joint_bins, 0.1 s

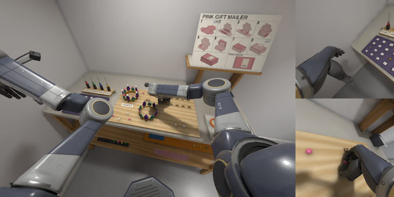R joints 26 84 -111 66 54 -81 114, 612 -259 8, 2 -3 -100, 47 -88 4, 6, tips 17 30 106, 18 59 108, 6 43 74, -10 40 66, -22 39 59. L joints -17 83 50 86 -70 -92 -10, 535 405 279, 0 0 -100, -64 -77 0, 96, tips 15 12 123, 21 -106 124, 4 -106 125, -13 -107 122, -28 -104 102. Torso joints 577. Base. Camera 113 -18 591, 68 -16 -71, -23 -97 0

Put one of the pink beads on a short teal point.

128 128 128 128 128 128 128 2 128 129 128 128 127 128 128 128 128 128 128 128 128 128 128 128 128 128 128 128 128 128 255 128 128 128 128 128 128 128 128 128 128 128 128 128 128 128 128 128 128 128
